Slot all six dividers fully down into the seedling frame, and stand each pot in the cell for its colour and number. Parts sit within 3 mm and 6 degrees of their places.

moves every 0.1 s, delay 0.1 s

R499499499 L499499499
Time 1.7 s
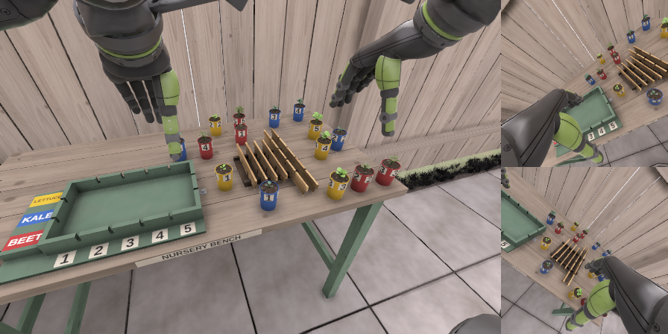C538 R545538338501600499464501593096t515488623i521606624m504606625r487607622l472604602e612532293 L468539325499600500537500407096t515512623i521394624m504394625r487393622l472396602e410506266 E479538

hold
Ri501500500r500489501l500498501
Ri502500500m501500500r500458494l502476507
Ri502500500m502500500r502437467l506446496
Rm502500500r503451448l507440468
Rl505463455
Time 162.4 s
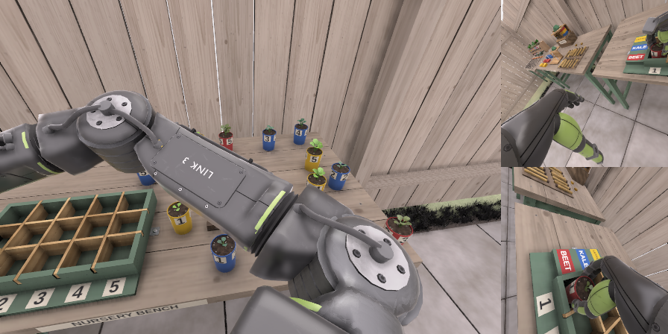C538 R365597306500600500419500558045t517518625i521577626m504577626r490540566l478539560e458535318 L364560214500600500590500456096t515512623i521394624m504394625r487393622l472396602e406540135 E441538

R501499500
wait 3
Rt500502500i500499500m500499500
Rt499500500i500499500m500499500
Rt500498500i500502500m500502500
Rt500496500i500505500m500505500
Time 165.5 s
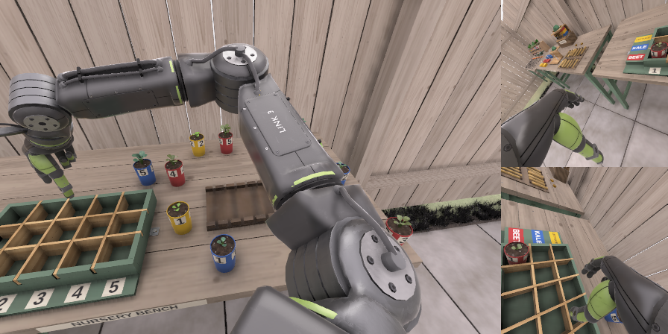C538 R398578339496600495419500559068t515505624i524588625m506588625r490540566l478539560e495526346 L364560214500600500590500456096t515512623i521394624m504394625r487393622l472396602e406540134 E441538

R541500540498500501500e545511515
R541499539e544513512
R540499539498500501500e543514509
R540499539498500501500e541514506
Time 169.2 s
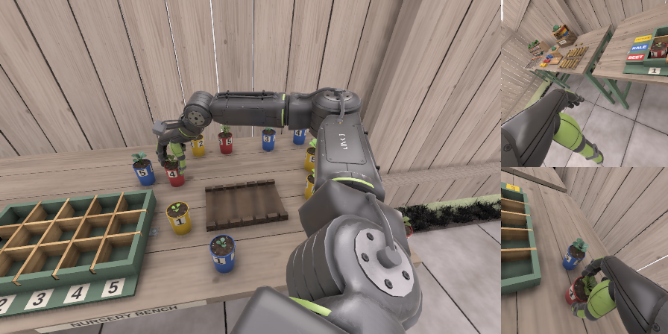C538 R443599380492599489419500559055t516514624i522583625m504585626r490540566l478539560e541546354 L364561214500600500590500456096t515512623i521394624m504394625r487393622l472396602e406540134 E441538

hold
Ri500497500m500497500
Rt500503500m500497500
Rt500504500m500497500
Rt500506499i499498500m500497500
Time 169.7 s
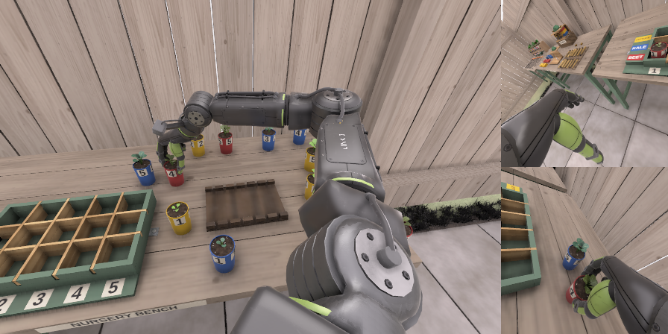C538 R443599380492599489419500559046t517518624i522580625m504580625r490540566l478539560e541546354 L364561214500600500590500456096t515512623i521394624m504394625r487393622l472396602e406540134 E441538

hold
Rm501497500
hold
R501497500t500506500
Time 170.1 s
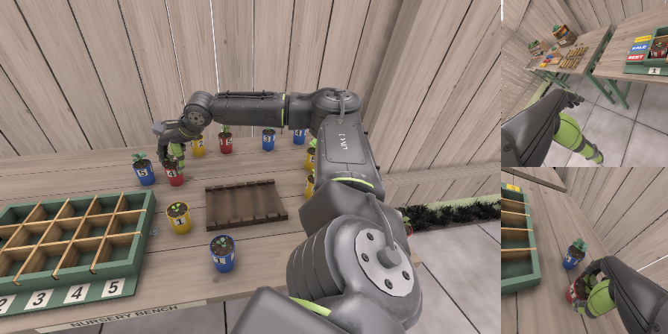C538 R443599380492599489419500559045t517520624i521580625m504579626r490540566l478539560e541546354 L364561214500600500590500456096t515512623i521394624m504394625r487393622l472396602e406540134 E441538

R501489500
R501478499
R500465496
R497455491
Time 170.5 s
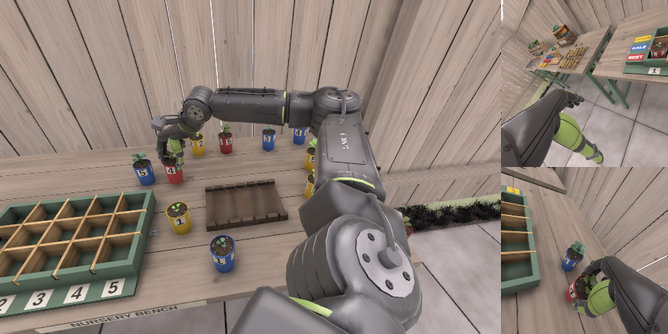C538 R443596380492599489419500559045t517520625i521580625m504579626r490540566l478539560e541545354 L364561214500600500590500456096t515512623i521394624m504394625r487393622l472396602e406540134 E441538

R491459477e494484499
R484471462
R480485453
R478494449
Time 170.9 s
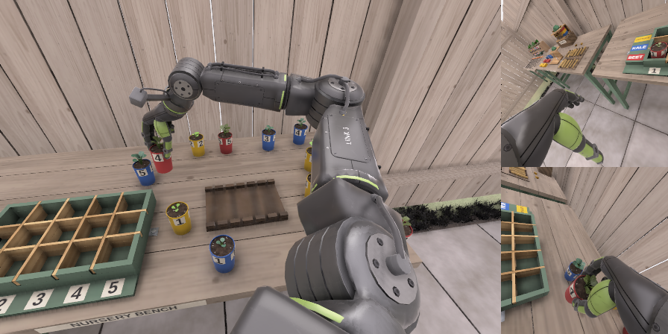C538 R439579371491599489419499559045t517520625i521580625m504579626r490540566l478539560e539539354 L364560214500600500590500456096t515512623i521394624m504394625r487393622l472396602e405540134 E441538

R477498448
R478500449e472484499
R478500449
R478499449
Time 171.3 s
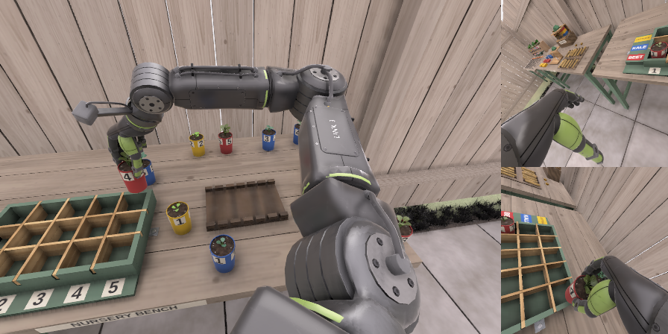C538 R429578349491599489419499559045t517520625i521580625m504579626r490540566l478539560e529534354 L364561214500600500590500456096t515512623i521394624m504394625r487393622l472396602e406540134 E441538

R478499448
R478500449e460482490
R480502453499500500500
R483505459
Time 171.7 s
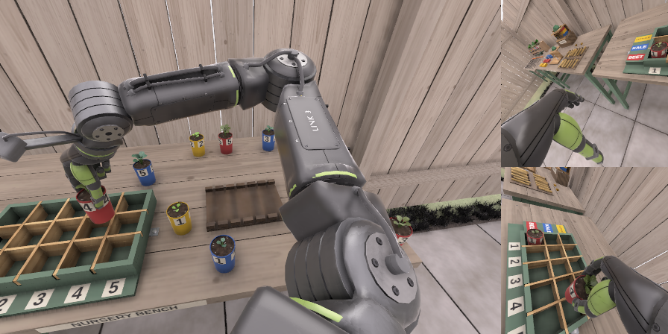C538 R420578330491599489419499559045t517520625i521580625m504579626r490540566l478539560e513527352 L364561214500600500590500456096t515512623i521394624m504394625r487393622l472396602e406540134 E441538

R489509472
R495511486
R499508496500500500500
hold
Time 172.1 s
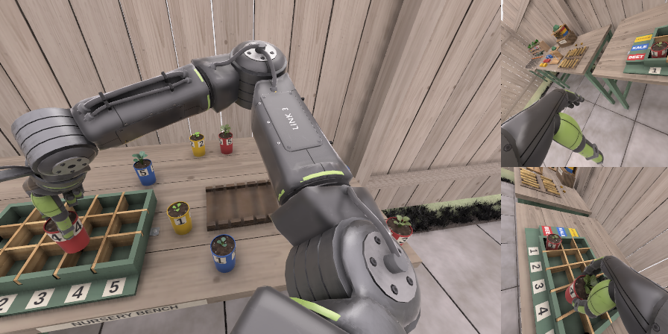C538 R413582315491599489419500559045t517520625i521580625m504579626r490540566l478539560e501525349 L364561214500600500590500456096t515512623i521394624m504394625r487393622l472396602e406540134 E441538

hold
hold
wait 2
R502499501
hold
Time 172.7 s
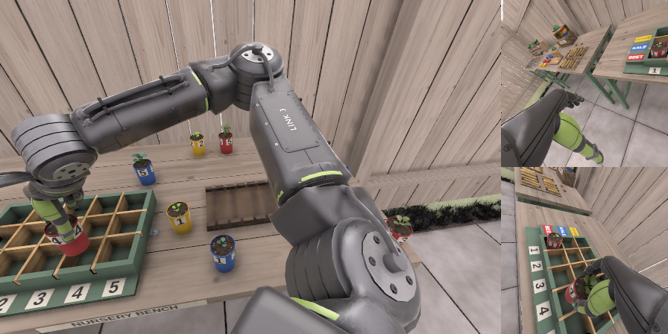C538 R413583314491599489419500559045t517520625i521580625m504579626r490540566l478539560e501525348 L364561214500600500590500456096t515512623i521394624m504394625r487393622l472396602e406540134 E441538

R502499501
hold
hold
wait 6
R502505497
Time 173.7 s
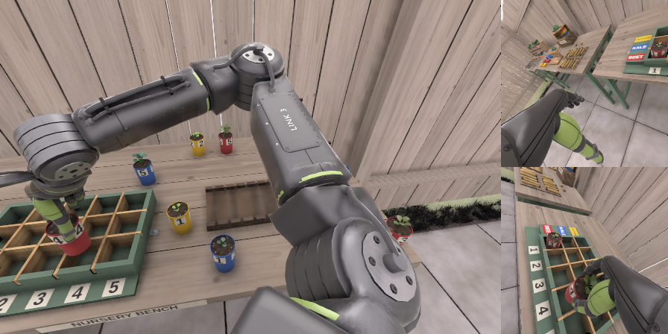C538 R413583315491599489419500559045t517520625i521580625m504579626r490540566l478539560e501525349 L364561214500600500590500456096t515512623i521394624m504394625r487393622l472396602e406540134 E441538

R503513495
R503521496e495505500
R502524498
R501519500
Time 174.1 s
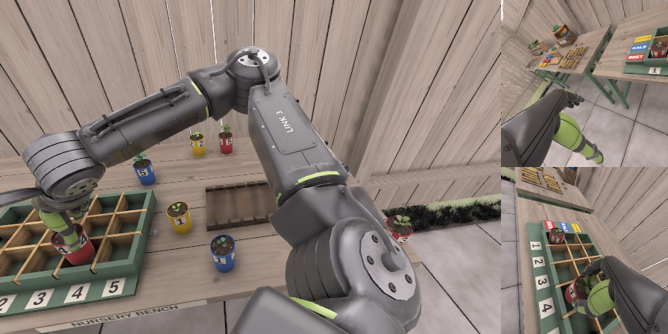C538 R414590313492599489419500559045t517520625i521580625m504579626r490540566l478539560e500527349 L364561214500600500590500456096t515512623i521394624m504394625r487393622l472396602e406540134 E441538

R501513501
R501509501
R501506500
R501502500
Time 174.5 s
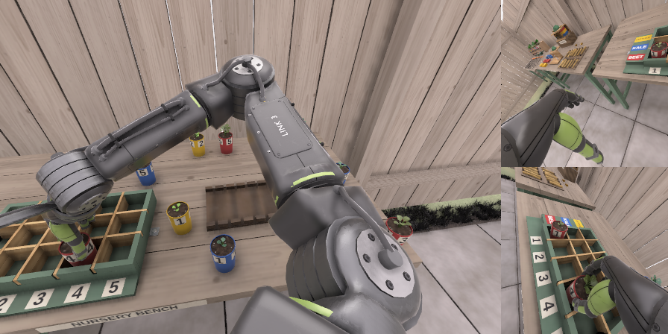C538 R414596313491599489419500559045t517520625i521580625m504579626r490540566l478539560e498530349 L364561214500600500590500456096t515512623i521394624m504394625r487393622l472396602e406540134 E441538

hold
hold
Rt499500500i500499500m500498500
Rt499500500i500499500m500499500
Rt500498500i500502500m500502500
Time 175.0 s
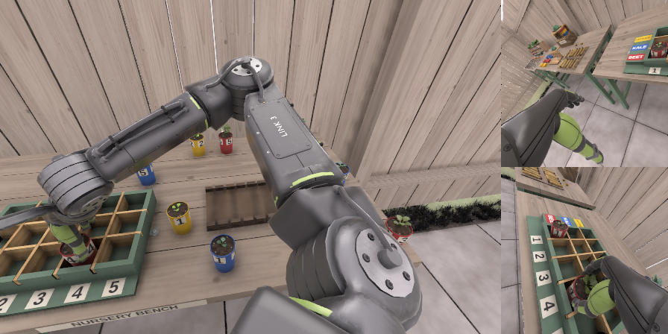C538 R414596313491599489419500559046t517519625i521580625m504579626r490540566l478539560e498531349 L364561214500600500590500456096t515512623i521394624m504394625r487393622l472396602e406540134 E441538

Rt500497500i500505500m500505500
Rt500490500i500508500m500508500
Ri501505500m501504499
Rt499494499i502499500m502501499
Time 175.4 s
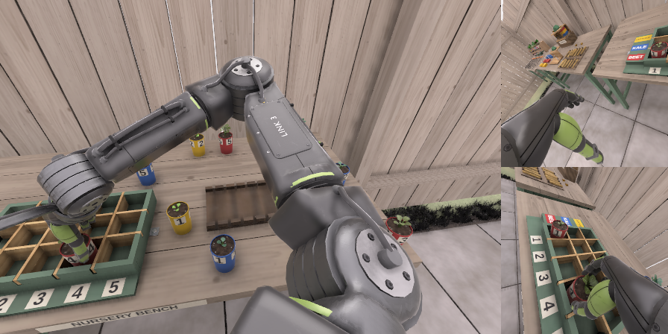C538 R414596313491599489419500559055t516515625i521585626m504584626r490540566l478539560e498531349 L364561214500600500590500456096t515512623i521394624m504394625r487393622l472396602e406540134 E441538

R501500500m502499499
Rm501499500
Rt499500500i501500500
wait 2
R502490500t500497500i500504500m500504500
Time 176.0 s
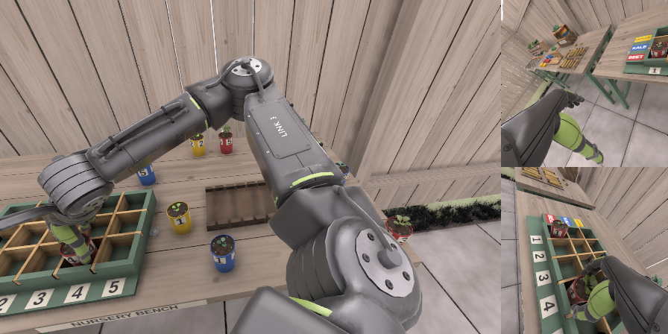C538 R414596313491599489419500559061t515509624i524584626m506585625r490540566l478539560e498531349 L364561214500600500590500456096t515512623i521394624m504394625r487393622l472396602e406540134 E441538

R502479501
R503467504
R506461509e516483499
R514467523500502500500
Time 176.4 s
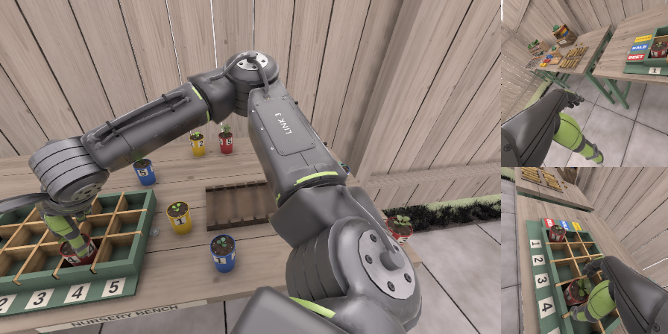C538 R414588314491599489419500559067t515506624i524588626m506588625r490540566l478539560e500528349 L364561214500600500590500456096t515512623i521394624m504394625r487393622l472396602e406540134 E441538

R522479537500503500500
R527491545499504500500
R528497548499505501500e543513509
R527499548500505501500
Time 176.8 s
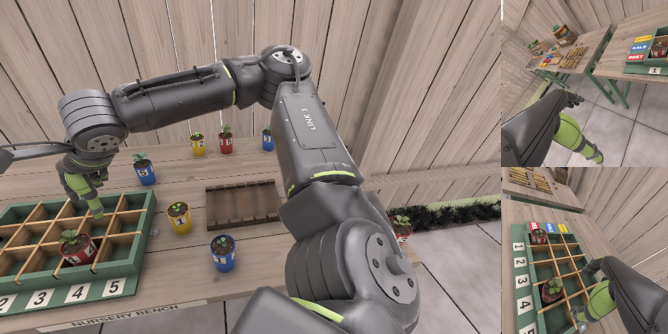C538 R420579325491599489421500561067t515506624i524588626m506588625r490540566l478539560e515528352 L364561214500600500590500456096t515512623i521394624m504394625r487393622l472396602e406540134 E441538

R527498547500505500500
R527499547500505500500
R527499547500505501500
R527499547500505501500
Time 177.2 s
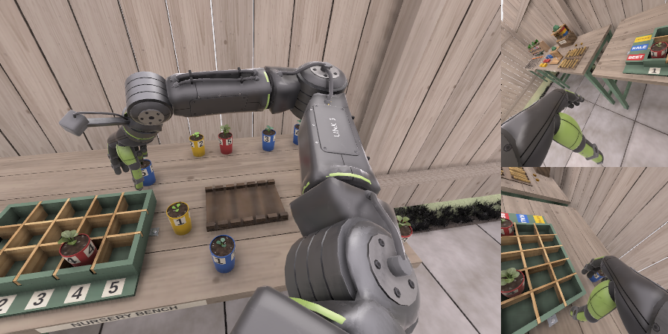C538 R433579349489599489427500568067t515506624i524588626m506588625r490540566l478539560e532535354 L364561214500600500590500456096t515512623i521394624m504394625r487393622l472396602e406540134 E441538

R527499547500505500500
R527499547500505500500e523510496
R526499547500505500500
R526498547500505501500
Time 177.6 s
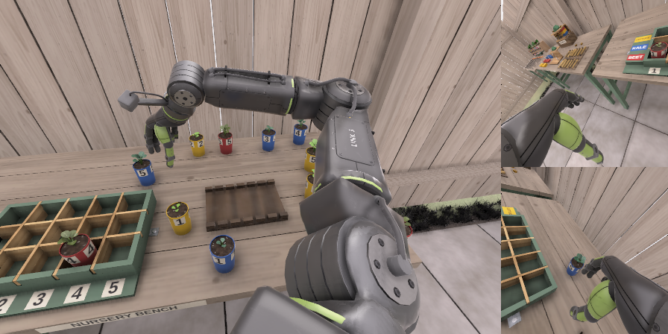C538 R445579369488599489432500573067t515506624i524588626m506588625r490540566l478539560e544541353 L364561214500600500590500456096t515512623i521394624m504394625r487393622l472396602e406540134 E441538

R527499547500505501500
R527499547500506500500
R526498547500506500500
R526498547500505501500
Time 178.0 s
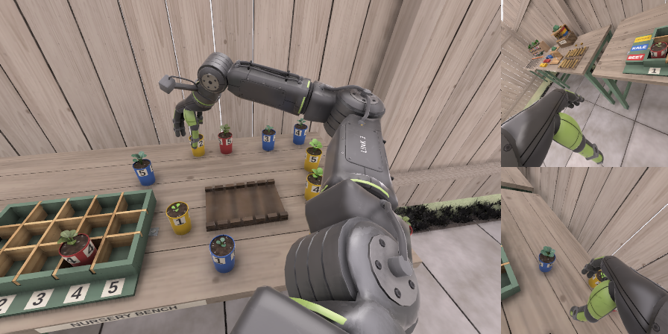C538 R456579390486598489438500578067t515506624i524588626m506588625r490540566l478539560e549545352 L364560214500600500590500456096t515512623i521394624m504394625r487393622l472396602e405540134 E441538

R526499546500505501500
R526498546500505501500e498496500
R526499546500505500500
R524500542501504500500
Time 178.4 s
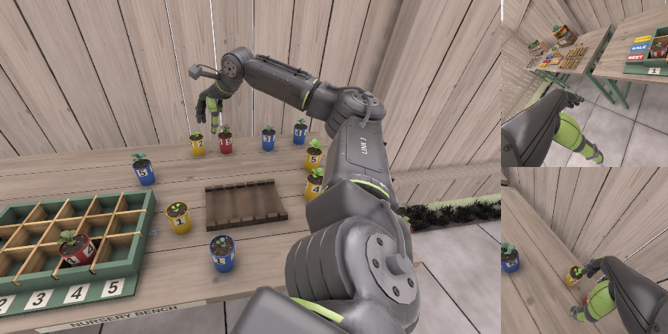C538 R468579410484598489444500583067t515506624i524588626m506588625r490540566l478539560e550546352 L364560214500600500590500456096t515512623i521394624m504394625r487393622l472396602e405540134 E441538

R521503536501503500500
R514506525
R507509513500501500500
R503506505
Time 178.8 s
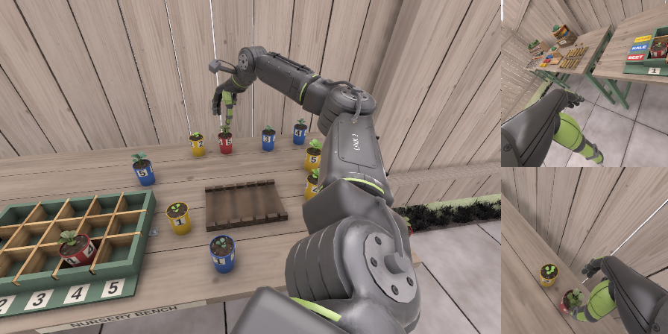C538 R477581426484598490447500585067t515506624i524588626m506588625r490540566l478539560e545544353 L364561214500600500590500456096t515512623i521394624m504394625r487393622l472396602e406540134 E441538

hold
hold
hold
hold
hold
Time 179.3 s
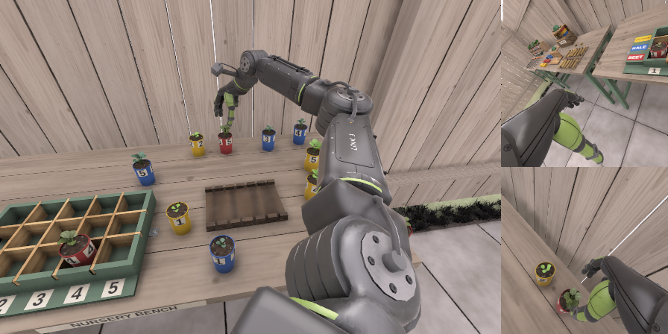C538 R478583428484598490448500585067t515506624i524588626m506588625r490540566l478539560e545545353 L364561214500600500590500456096t515512623i521394624m504394625r487393622l472396602e406540134 E441538

R499498498
R499498497
hold
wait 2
R501501492
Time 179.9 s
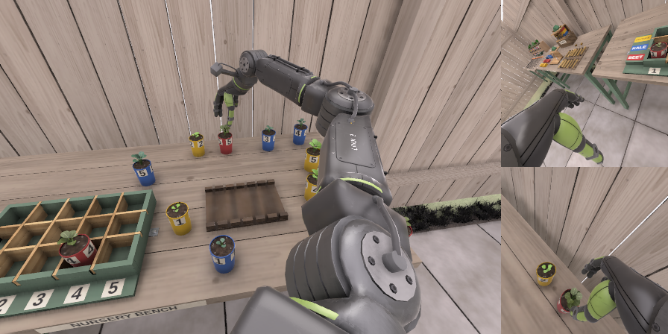C538 R477583427484598490448500585067t515506624i524588626m506588625r490540566l478539560e545545353 L364561214500600500590500456096t515512623i521394624m504394625r487393622l472396602e406540134 E441538

R503505486
R503516488
R501526494
R500529498
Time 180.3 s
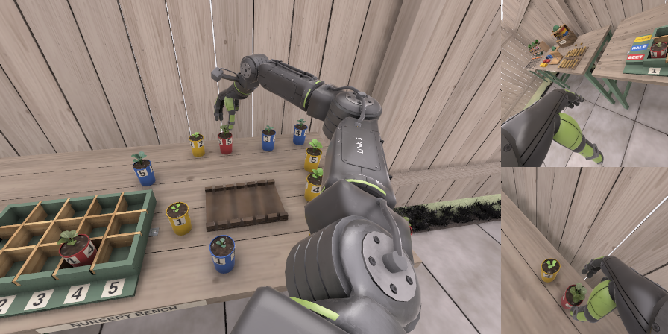C538 R478586424484598490448500585067t515506624i524588626m506588625r490540566l478539560e549547352 L364561214500600500590500456096t515512623i521394624m504394625r487393622l472396602e405540134 E441538

R500525500
R500518500
R500511499
R500505498
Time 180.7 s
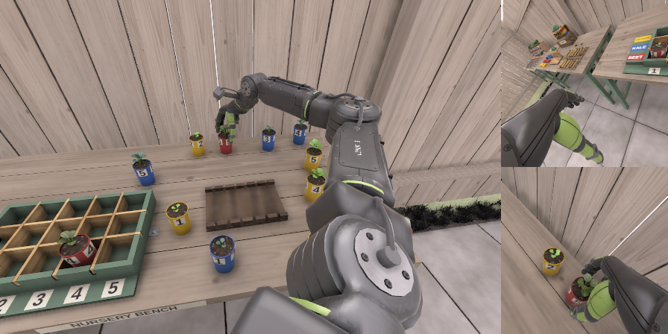C538 R478597423484598490448500585067t515506624i524588626m506588625r490540566l478539560e550549352 L364561214500600500590500456096t515512623i521394624m504394625r487393622l472396602e406540134 E441538

R500500499
hold
hold
Rt501508500i498495500m498496500
Rt501510500
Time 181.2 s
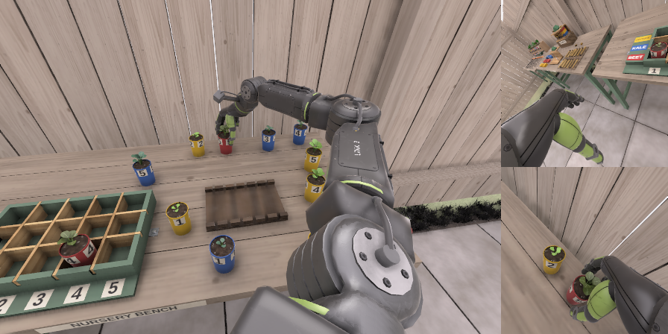C538 R478599423484598490448500585067t515506624i524588626m506588625r490540566l478539560e550550352 L364561214500600500590500456096t515512623i521394624m504394625r487393622l472396602e405540134 E441538

Rt501510500i498495500m498496500
Rt501507500i499495500m499497500
Ri500495500m500497500
Ri500496500m500497500
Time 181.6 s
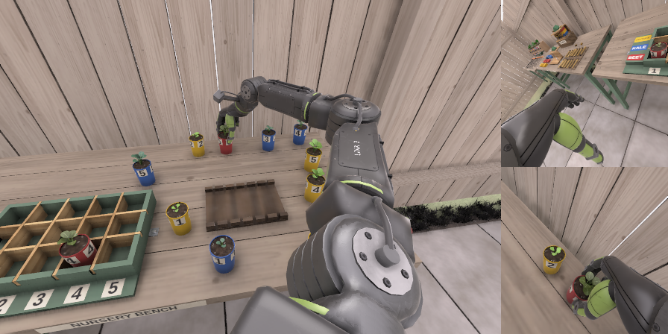C538 R478599423484598490448500585051t516517624i521582626m504584625r490540566l478539560e550550352 L364561214500600500590500456096t515512623i521394624m504394625r487393622l472396602e405540134 E441538

Ri500496500m500497500
Rt500503500i500495500m500497500
Rt500505499m500497500
Rm500497500
Rt500506499m500497500
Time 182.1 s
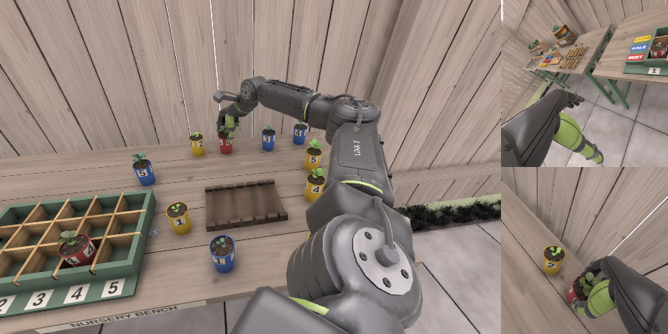C538 R478599423484598490448500585045t517518624i522578626m504579626r490540566l478539560e550550352 L364561214500600500590500456096t515512623i521394624m504394625r487393622l472396602e405540134 E441538

Rt500507499m500497500
R501497499t500508499
R501490499
R500479498
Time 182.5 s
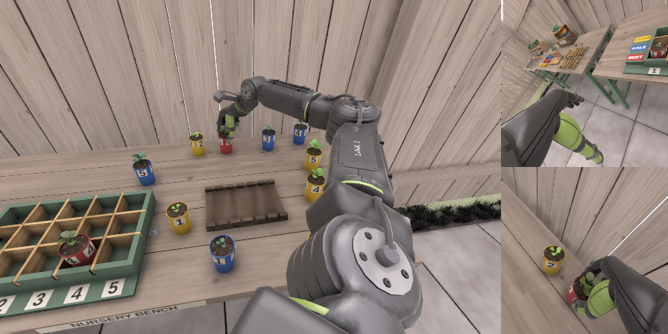C538 R478599423484598490448500585044t516519624i522578626m504578626r490540566l478539560e550550352 L364561214500600500590500456096t515512623i521394624m504394625r487393622l472396602e405540134 E441538

R499465496501500501500
R497455491
R491459478500498500500
R484470464500496499500
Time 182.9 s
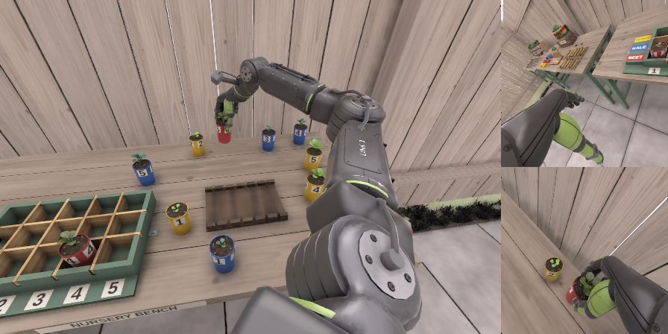C538 R477584421483598491448499585044t516519624i522578626m504579626r490540566l478539560e551548351 L364561214500600500590500456096t515512623i521394624m504394625r487393622l472396602e405540134 E441538

R481484455500495499500
R479493451500494500500
R478498450500494500500
R477499450499494500500
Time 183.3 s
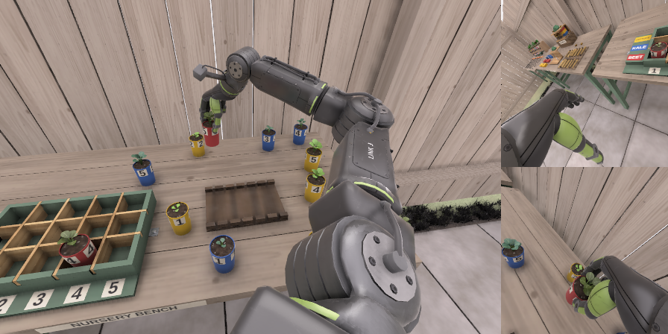C538 R470578404484598490442499581044t516519624i522578626m504579626r490540566l478539560e554549350 L364561214500600500590500456096t515512623i521394624m504394625r487393622l472396602e406540134 E441538

R477500450499494500500e500496500 Le501500500
R477499450499494500500
R478498450500495500500
R478500450500495500500
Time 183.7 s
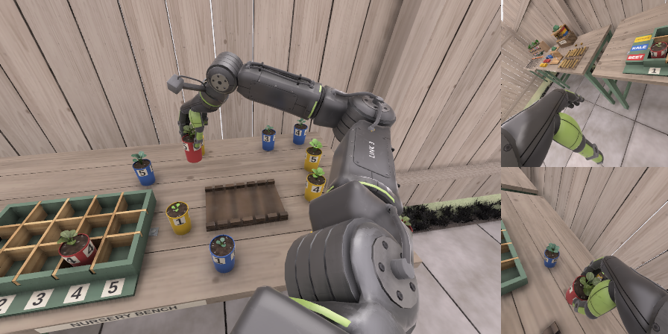C538 R458578380485598488435499576044t516519624i522578626m504579626r490540566l478539560e554547350 L364560214500600500590500456096t515512623i521394624m504394625r487393622l472396602e406540134 E441538

R478500450499494500500
R478499450499494500500
R478499450500494500500e481484504
R478499450500494500500
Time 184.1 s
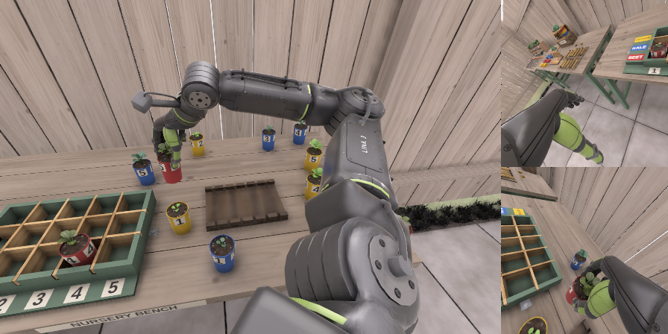C538 R450578361486598487429500571044t516519624i522578626m504579626r490540566l478539560e549544352 L364560214500600500590500456096t515512623i521394624m504394625r487393622l472396602e406540134 E441538

R478498450500494500500
R478500450499495500500
R478500451499495500500
R478500452500494500500e463478499
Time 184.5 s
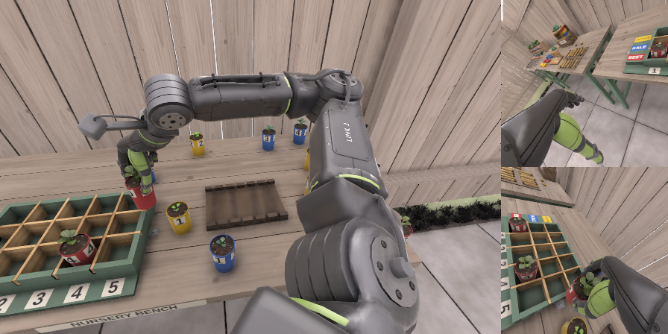C538 R440578340488598486424500565044t516519624i522578626m504579626r490540566l478539560e538537354 L364560214500600500590500456096t515512623i521394624m504394625r487393622l472396602e406540134 E441538

R480502455500495500500
R483505460500497500500
R489510473
R495511487
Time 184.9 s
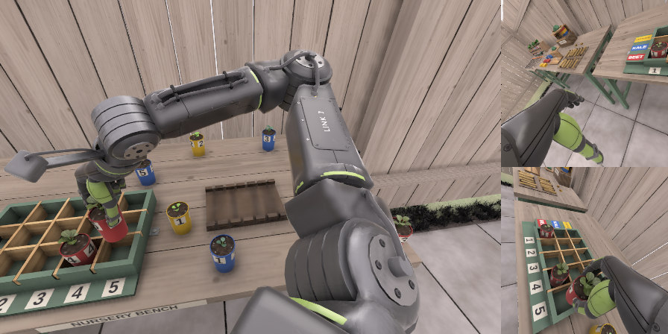C538 R430580319489598485419500559044t516519624i522578626m504579626r490540566l478539560e522529353 L364561214500600500590500456096t515512623i521394624m504394625r487393622l472396602e406540134 E441538

R500508496
hold
R501499500
hold
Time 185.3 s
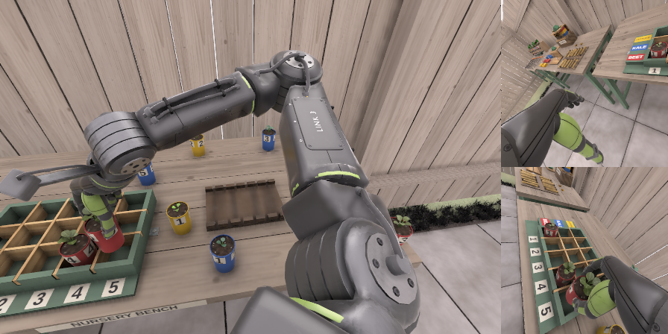C538 R429583317489598485419500559044t516519624i522578626m504579626r490540566l478539560e518529353 L364561214500600500590500456096t515512623i521394624m504394625r487393622l472396602e406540134 E441538

hold
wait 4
R503505499
R504513498
R504520498
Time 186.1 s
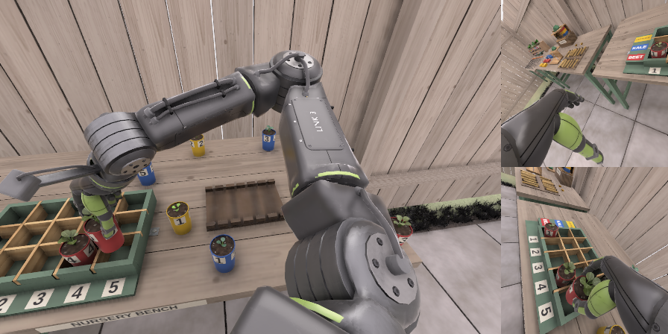C538 R429583317489598485419500559044t516519624i522578626m504579626r490540566l478539560e518529353 L364561214500600500590500456096t515512623i521394624m504394625r487393622l472396602e406540134 E441538

R502523500
R501519500
R501513500e498503501
R501508500
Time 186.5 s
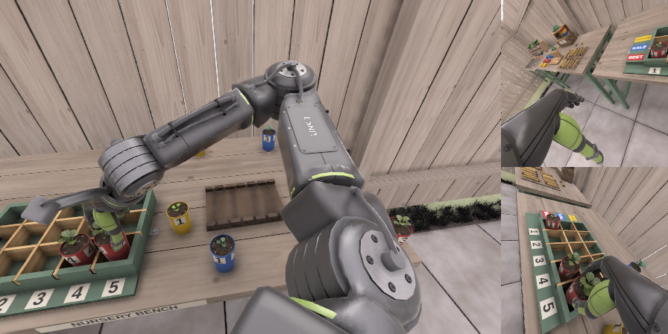C538 R430593316489598485419500559044t516519624i522578626m504579626r490540566l478539560e517534354 L364561214500600500590500456096t515512623i521394624m504394625r487393622l472396602e406540134 E441538

R501505500
R501503500
hold
hold
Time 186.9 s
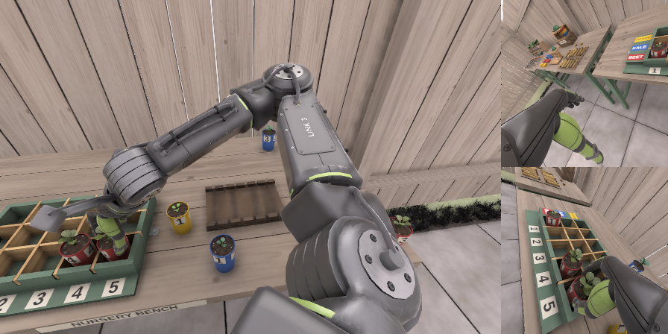C538 R430596316489598485419500559044t516519624i522578626m504579626r490540566l478539560e516534354 L364561214500600500590500456096t515512623i521394624m504394625r487393622l472396602e406540134 E441538

Rt499500500i500498500m500499500
Rt501500500i500499500m500499500
Rt500498500i500502500m500502500
Rt500497500i500505500m500505500
Rt499492500i500508500m500508500
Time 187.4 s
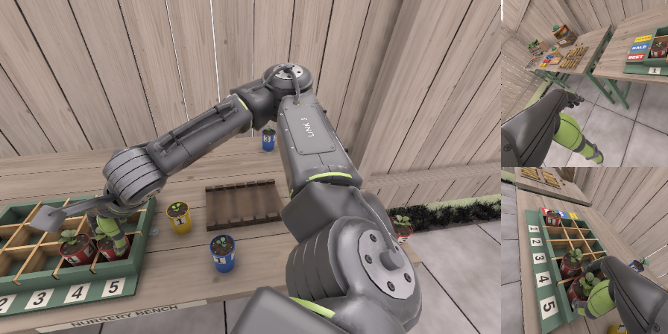C538 R430596316489598485419500559046t516518624i522578626m504578626r490540566l478539560e516534354 L364561214500600500590500456096t515512623i521394624m504394625r487393622l472396602e406540134 E441538

Ri501504500m502504500
Rm502501499
Ri501499499
hold
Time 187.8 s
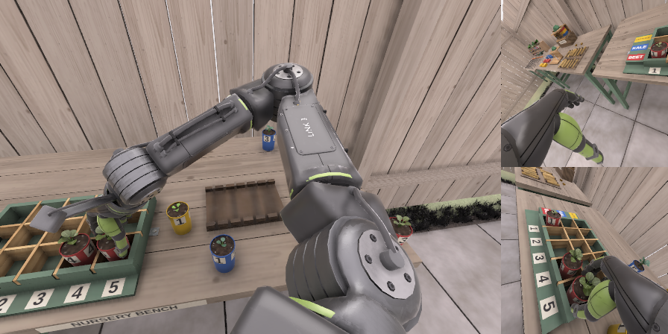C538 R430596316489598485419500559060t515510624i523585626m505584625r490540566l478539560e516534354 L364561214500600500590500456096t515512623i521394624m504394625r487393622l472396602e406540134 E441538

Ri501500500m501500500
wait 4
R502499501
hold
hold
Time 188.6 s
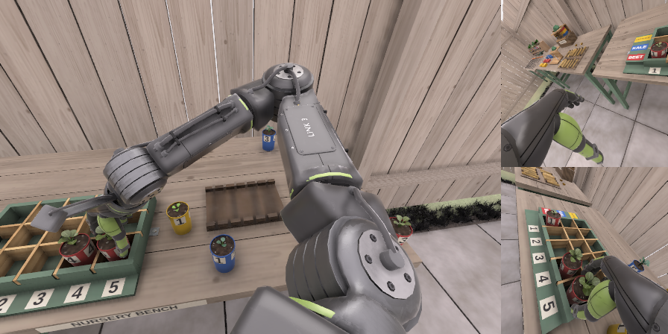C538 R430596316489598485419500559060t515509624i524584626m506584625r490540566l478539560e516534354 L364561214500600500590500456096t515512623i521394624m504394625r487393622l472396602e406540134 E441538

hold
R501490500t500496500i500504500m500504500
R502480500
R504468503
